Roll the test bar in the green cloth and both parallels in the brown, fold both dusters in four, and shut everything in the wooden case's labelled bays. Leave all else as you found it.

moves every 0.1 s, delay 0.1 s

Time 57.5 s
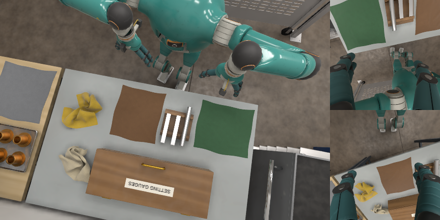C581 R463675336500600499590500456126t500425646i512574647m488574647e403635379 L547668304500600500411500545126t500575645i512426647m488426647e611646311

hold
R500497500e499503496 L500497500e501496502
R500491501e497506489 L501491501e502489504
R500483501499500501500e498503487 L501483502499500500500e502482505
R501476501e500497488 L500476501e500479503
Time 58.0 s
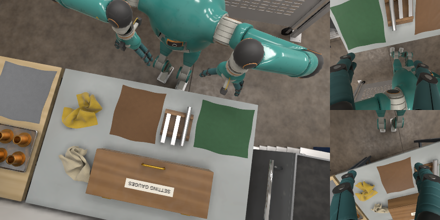C581 R463672336500600499590500456126t500425646i512574647m488574647e403636377 L547665304500600500411500545126t500575645i512426647m488426647e612644312

R501472501499500500500e502493490 L500472501499500501500e498479501
R501474501e503489494 L501475501e499479501
R500477501e503487497 L501478501e500479502
R500479501500500501500e504485499 L500479501e500479502
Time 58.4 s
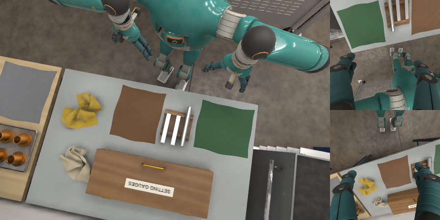C581 R463662336500600498590499456126t500425646i512574647m488574647e404633373 L548655304499600498410500545126t500575645i512426647m488426647e611635313

R500478500e504485501 L500478501e500479502
R500479500e504485502 L500479501e500479503
R500481500e504486503 L500481500e500480504
R500485500e504489503 L500485499e500483503
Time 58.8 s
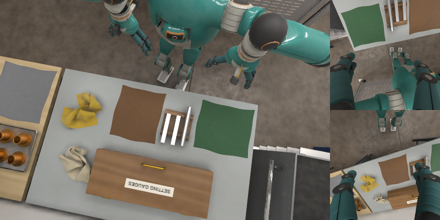C581 R463651337499600498590500456126t500425646i512574647m488574647e405626373 L548644305499600498410500545126t500575645i512426647m488426647e611626314

R500488499e505492503 L499488498e500483504
R499492497501500499500e505495504 L498493497501500499500e501482506
R498501496e503505499 L498500496
hold
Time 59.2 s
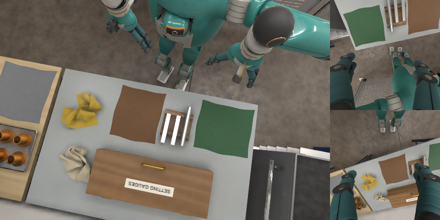C581 R463647336500600499590499456126t500425646i512574647m488574647e408623375 L547640304500600499410500545126t500575645i512426647m488426647e611618316

R499504499501500500500 L500503498501500500500
hold
hold
hold
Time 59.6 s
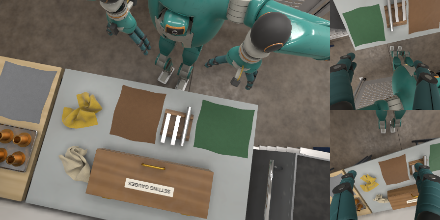C581 R462648335500600500590500456126t500425646i512574647m488574647e408625374 L547641303500600501411500545126t500575645i512426647m488426647e611618316

B502503500
B506509500
B511515500
B516521500
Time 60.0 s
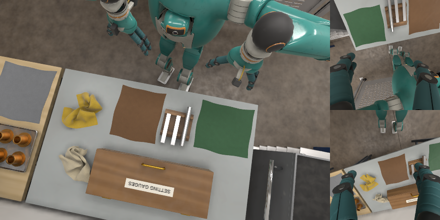C581 R463648334500600499590499456126t500425646i512574647m488574647e408625372 L548640302500600500411500545126t500575645i512426647m488426647e612618315

B520526500
B522530499
B524532499
B526534499
